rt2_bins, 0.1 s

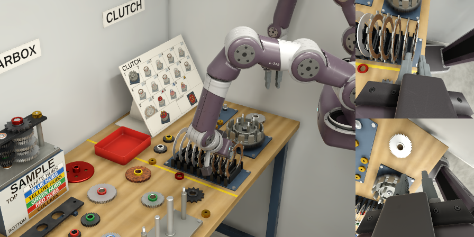R 352 -307 178, 0 -1 -100, -88 -47 1, 30. L 404 166 143, -16 -70 -70, -98 21 2, 16. Base. Camera 90 1446 1019, 30 -81 -50, -94 -35 0

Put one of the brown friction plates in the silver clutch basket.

0 128 128 128 128 128 128 174 128 123 124 128 128 128 212 128 128 128
